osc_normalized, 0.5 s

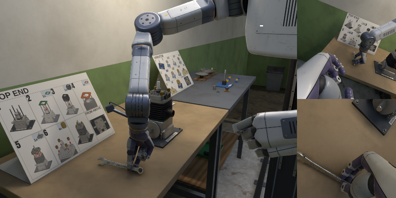R 536 -188 18, 41 23 -88, -69 -55 -47, 0, tips 15 39 124, 24 54 125, 6 54 125, -10 43 56, -22 42 51. L 411 161 251, -41 -71 -57, -86 50 0, 17, tips 17 -24 107, 17 -70 108, 6 -44 74, -10 -40 66, -22 -39 60. Base. Camera 839 453 469, -48 -83 -29, -86 50 0

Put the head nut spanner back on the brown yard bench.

[0.000, 0.000, 0.000, 0.000, 0.000, 0.000, 0.46, -0.007, -0.140, 0.014, 0.011, 0.140, 0.009, 0.000, 0.116, 0.007, 0.002, -0.009, 0.017, -0.001, -0.007, 0.008, 0.000, 0.000, 0.000, 0.000, 0.000, 0.000, 0.64, 0.000, 0.000, 0.000, 0.000, 0.000, 0.000, 0.000, 0.000, 0.000, 0.000, 0.000, 0.000, 0.000, 0.000, 0.000, 0.000, 0.000, 0.000]
